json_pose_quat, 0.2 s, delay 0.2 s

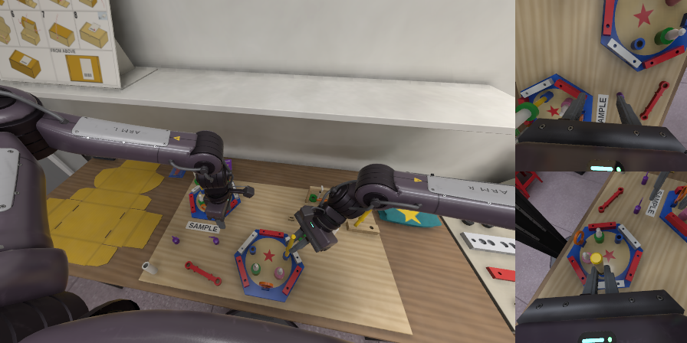R 334 -57 108, -29 50 -82, 87 50 0, 10. L 399 166 100, 0 0 -100, -100 0 0, 58. Base. Camera 134 13 621, 68 11 -73, 16 -99 0
{"right": {"position": [0.334, -0.057, 0.108], "rotation": [0.263, -0.475, -0.826, -0.152], "gripper": 0.010}, "left": {"position": [0.399, 0.166, 0.100], "rotation": [0.000, -0.708, 0.707, 0.000], "gripper": 0.058}, "base": [0.000, 0.000, 0.000]}

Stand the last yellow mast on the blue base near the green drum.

{"right": {"position": [0.335, -0.058, 0.108], "rotation": [0.262, -0.476, -0.826, -0.152], "gripper": 0.024}}
